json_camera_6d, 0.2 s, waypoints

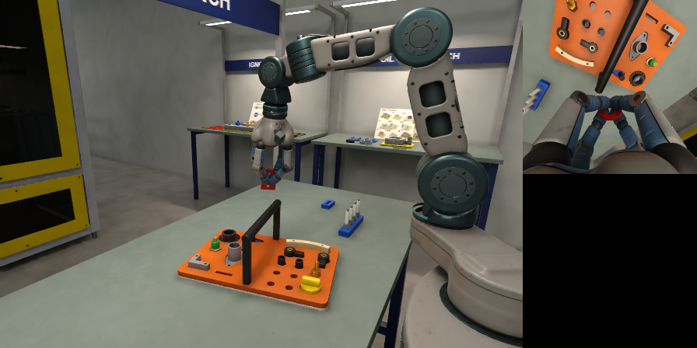R 21 9 808, -7 92 38, -77 -29 57, 8, tips 0 -13 156, 13 0 157, 0 14 156, -14 0 156. Base. Camera 413, 1 -97 -26
{"arm": {"position": [0.021, 0.009, 0.808], "rotation": [-0.635, 0.256, -0.729, -0.770, -0.290, 0.568], "gripper": 0.008, "thumb": [0.000, -0.013, 0.156], "index": [0.013, 0.000, 0.157], "middle": [0.000, 0.014, 0.156], "ring": [-0.014, 0.000, 0.156]}, "base": [0.000, 0.000, 0.000]}

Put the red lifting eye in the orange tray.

{"arm": {"position": [-0.049, 0.031, 0.721], "rotation": [-0.810, 0.149, -0.567, -0.583, -0.311, 0.751], "gripper": 0.000, "thumb": [0.000, -0.001, 0.149], "index": [-0.007, 0.000, 0.144], "middle": [0.000, -0.006, 0.144], "ring": [0.006, 0.000, 0.144]}, "base": [0.000, 0.000, 0.000]}
